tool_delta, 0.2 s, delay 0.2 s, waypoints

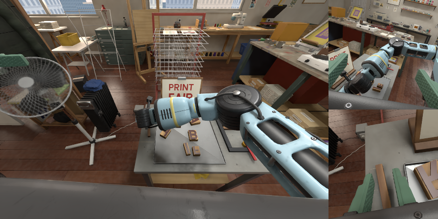R -89 482 428, -5 72 69, 100 -1 9, 31. L -277 87 169, 95 7 30, 30 1 -95, 110. Base. Camera 544, 0 71 71, 100 0 0

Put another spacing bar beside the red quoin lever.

R496493507502500498500 L499500500501500500500 B500500500
